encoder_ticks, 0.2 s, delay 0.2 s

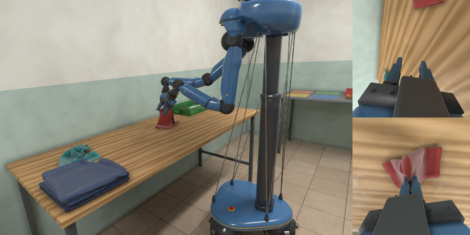R joints -23 44 53 -3 -92 23, 648 16 134, 9 -2 -100, 0 -100 2, 8. L joints 10 -2 122 6 -83 -98, 531 270 185, 61 -1 -79, -79 -1 -61, 45. Torso joints 731. Base. Camera -211 1449 505, 46 -85 -26, -89 -46 -5
1783,2544,2648,2013,1000,2309,8,2162,2028,3440,2122,1102,929,45,731,0,0,2048

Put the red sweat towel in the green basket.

1784,2554,2734,2012,903,2308,4,2162,2028,3440,2122,1102,929,45,731,0,0,2048
